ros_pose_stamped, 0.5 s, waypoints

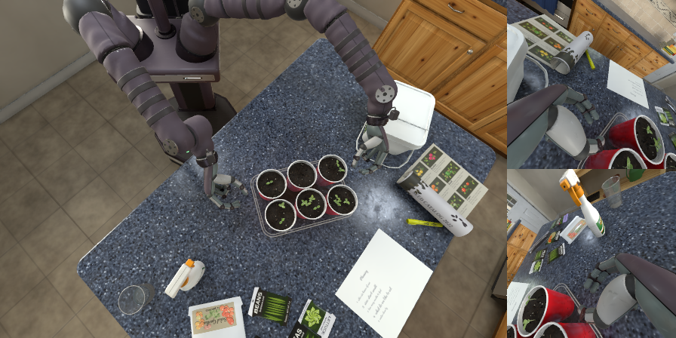R 721 293 101, 37 80 -47, 66 -58 -47, 30, tips 15 19 140, 24 65 140, 6 64 141, -9 33 70, -22 32 63. L 637 701 105, 65 -59 -48, -39 -80 46, 30, tips 15 -19 140, 23 -64 140, 7 -65 140, -9 -32 70, -22 -32 63. Camera 877 297 834, -32 6 -94, 6 100 4
right_pose: {position: {x: 0.7208, y: 0.2929, z: 0.1013}, orientation: {x: -0.823, y: -0.244, z: -0.337, w: 0.386}}
right_gripper: {position: 0.0302}
right_thumb: {thumb_x: 0.0154, thumb_y: 0.0192, thumb_z: 0.1399}
right_index: {index_x: 0.0238, index_y: 0.0647, index_z: 0.1404}
right_middle: {middle_x: 0.0060, middle_y: 0.0641, middle_z: 0.1406}
right_ring: {ring_x: -0.0091, ring_y: 0.0326, ring_z: 0.0704}
right_little: {little_x: -0.0219, little_y: 0.0319, little_z: 0.0627}
left_pose: {position: {x: 0.6368, y: 0.7012, z: 0.1052}, orientation: {x: 0.857, y: -0.079, z: 0.407, w: 0.307}}
left_gripper: {position: 0.0300}
left_thumb: {thumb_x: 0.0150, thumb_y: -0.0194, thumb_z: 0.1397}
left_index: {index_x: 0.0234, index_y: -0.0640, index_z: 0.1402}
left_middle: {middle_x: 0.0065, middle_y: -0.0647, middle_z: 0.1405}
left_ring: {ring_x: -0.0086, ring_y: -0.0321, ring_z: 0.0704}
left_little: {little_x: -0.0222, little_y: -0.0315, little_z: 0.0632}

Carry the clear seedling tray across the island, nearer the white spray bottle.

right_pose: {position: {x: 0.7362, y: 0.3250, z: 0.0792}, orientation: {x: -0.825, y: -0.240, z: -0.338, w: 0.384}}
right_gripper: {position: 0.0295}
right_thumb: {thumb_x: 0.0154, thumb_y: 0.0191, thumb_z: 0.1394}
right_index: {index_x: 0.0239, index_y: 0.0653, index_z: 0.1408}
right_middle: {middle_x: 0.0060, middle_y: 0.0642, middle_z: 0.1407}
right_ring: {ring_x: -0.0091, ring_y: 0.0318, ring_z: 0.0704}
right_little: {little_x: -0.0219, little_y: 0.0320, little_z: 0.0627}
left_pose: {position: {x: 0.6647, y: 0.6818, z: 0.0810}, orientation: {x: 0.856, y: -0.074, z: 0.408, w: 0.310}}
left_gripper: {position: 0.0304}
left_thumb: {thumb_x: 0.0155, thumb_y: -0.0198, thumb_z: 0.1394}
left_index: {index_x: 0.0234, index_y: -0.0642, index_z: 0.1402}
left_middle: {middle_x: 0.0065, middle_y: -0.0649, middle_z: 0.1405}
left_ring: {ring_x: -0.0083, ring_y: -0.0321, ring_z: 0.0700}
left_little: {little_x: -0.0225, little_y: -0.0315, little_z: 0.0628}
